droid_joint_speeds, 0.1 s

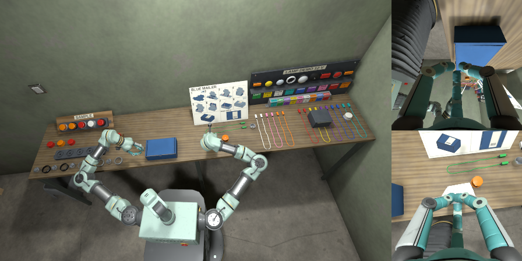R joints 105 43 -79 118 -145 114 -25, 550 -188 1037, 62 0 -78, -39 -87 -31, 0, tips 0 -10 147, 5 -2 144, -3 4 145. L joints 102 64 -83 97 -91 104 41, 473 284 1000, 5 -53 -85, 82 51 -27, 9, tips 0 13 146, 11 -6 146, -11 -6 146. Torso joints 246. Base. Camera -177 -255 2238, 54 12 -83, 6 -99 -10

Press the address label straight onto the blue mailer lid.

[0.04, -0.61, -0.11, 0.01, -0.29, 0.12, 0.47, 0.91, 0.000, 0.000, 0.000, 0.000, 0.000, 0.000, 0.000, 0.000, 0.000, 0.00, -0.13, -0.06, -0.36, -0.05, 0.10, -0.27, 0.93, 0.000, 0.000, 0.000, 0.000, 0.000, 0.000, 0.000, 0.000, 0.000, 0.000, 0.000, 0.000, 0.00]
